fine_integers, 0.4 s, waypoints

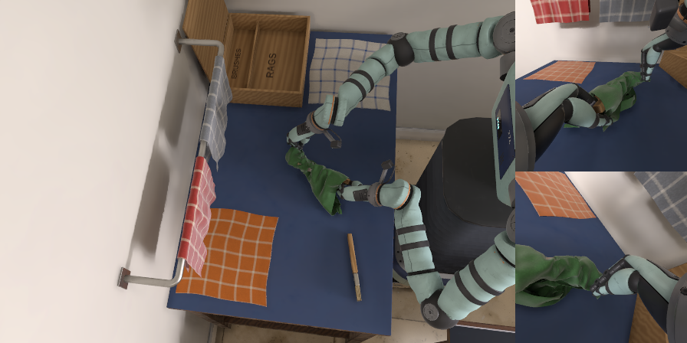R 587 -52 65, -1 0 -100, 98 17 -1, 0, tips 9 35 105, 18 35 103, 5 46 108. L 451 49 54, 32 -61 -72, -89 -46 0, 0, tips 13 -32 106, 18 -44 106, 4 -40 106. Base. Camera 519 560 1364, 13 -37 -92, -99 -12 -9
58739,-5188,6469,-20166,-24026,78,0,946,3549,10530,1793,3471,10266,491,4646,10769,45075,4902,5397,22265,-13461,8969,0,1286,-3223,10595,1805,-4367,10598,375,-3950,10613,0,0,0

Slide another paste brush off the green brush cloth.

58803,-5210,6493,-20169,-24030,82,0,1499,5798,9678,1556,2735,9842,435,3433,10179,45516,4446,8125,22875,-13787,8079,0,1401,-4652,10087,1712,-3291,10205,375,-3453,10313,3,12,2
